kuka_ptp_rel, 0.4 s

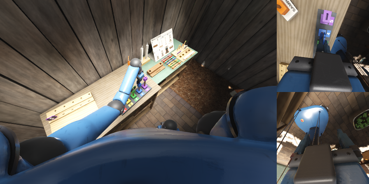R joints -9 -48 135 0 -86 9, 150 -204 926, 1 0 -100, 0 -100 0, 94. L joints -30 35 74 4 -99 -23, 581 -87 1041, 11 -14 -98, -80 -60 0, 4. Torso joints 811. Base. Camera 95 -9 1718, 47 -7 -88, -14 -99 0

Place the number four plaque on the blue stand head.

R: PTP_REL {A1 -0.21, A2 0.01, A3 0.01, A4 -0.01, A5 -0.03, A6 0.21}
L: PTP_REL {A1 0.01, A2 -0.04, A3 -0.28, A4 0.01, A5 0.32, A6 -0.03}
L: GRIP(0.2)
